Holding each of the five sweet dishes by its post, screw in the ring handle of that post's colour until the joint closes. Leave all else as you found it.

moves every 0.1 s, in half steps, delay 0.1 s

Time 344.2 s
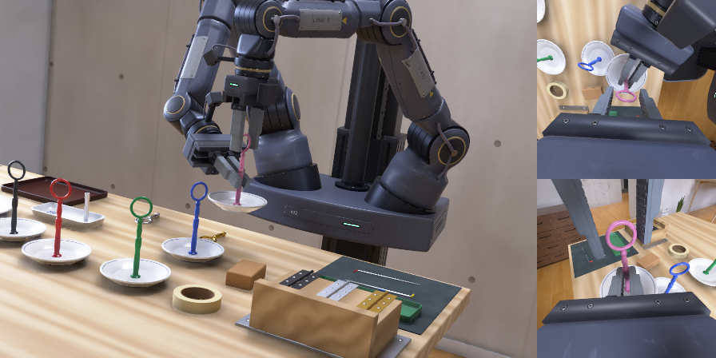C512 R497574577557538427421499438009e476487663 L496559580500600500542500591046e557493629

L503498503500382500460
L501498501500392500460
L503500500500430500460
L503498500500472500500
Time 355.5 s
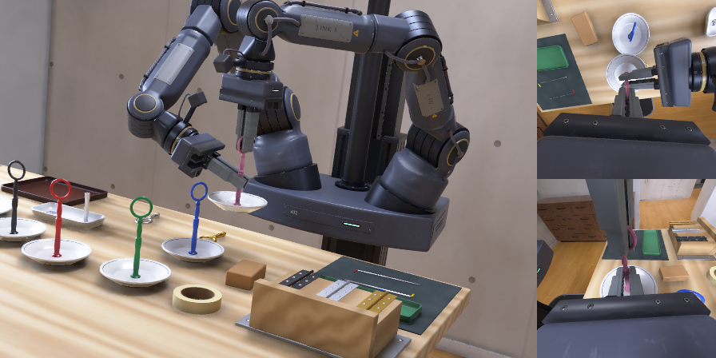C512 R498574578586540469466499406009e473498650 L496559580500600500425500566004e569502608

L501498501500500500540
L504498502499500501540
L504498502499500501540
L501498501500500500527
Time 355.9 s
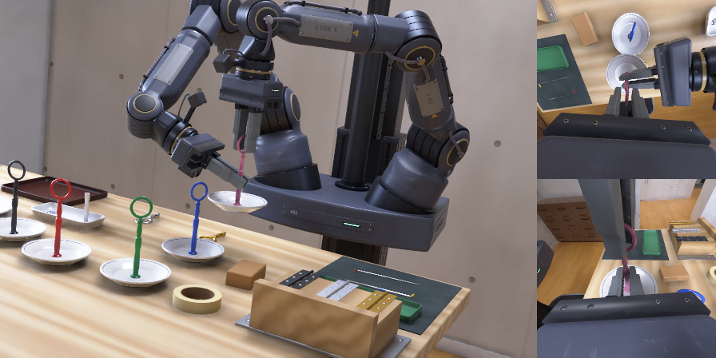C512 R498574578587539469466500406009e473499650 L496559580500600500425500566033e570501608

hold
hold
hold
L504498502500454500500
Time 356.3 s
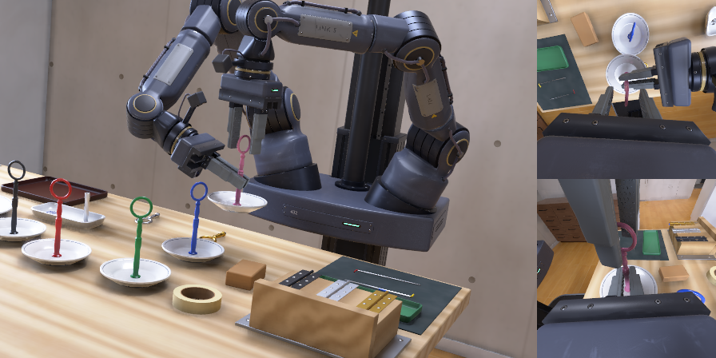C512 R498574578587539469466500406009e473499650 L496559580500600500425500566045e569502608

L504498502500406500500
L501498501499384501500
L501500501499384501500
L503498503500382500500
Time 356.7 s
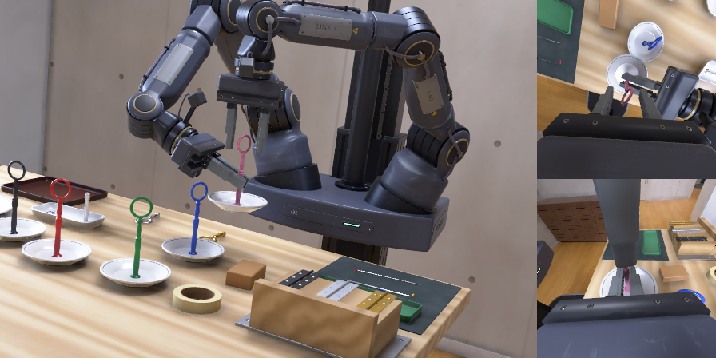C512 R498574578587539469466500406009e473499650 L496559579500600500400500500045e568499611

L503498503501382501500
L501498501500384500500
L503498500500384500500
L501498501500382500500
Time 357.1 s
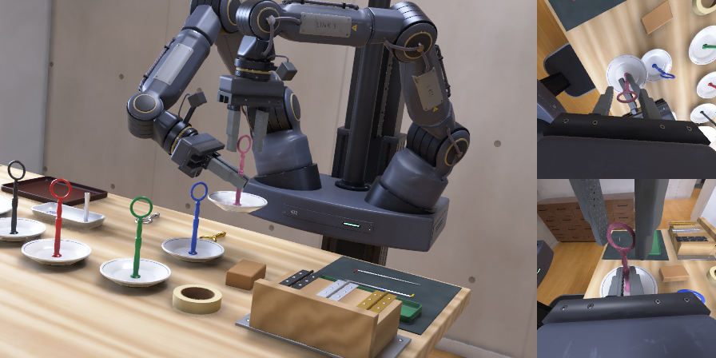C512 R498574578587539469466500406009e473499650 L496559579500600500433500425045e566497614

L503498503500384500500
L503498503501384501500e492498509
L503498500501384501500
L503500500500384500500
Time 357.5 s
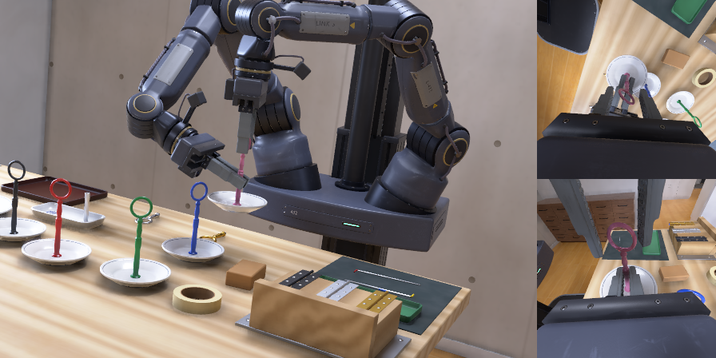C512 R498574578587539469466500406009e473499650 L496559580500600500500500400045e565496617

L501498501500382500500
L503498503500384500500
L503498503500382500500
L501500501500382500500
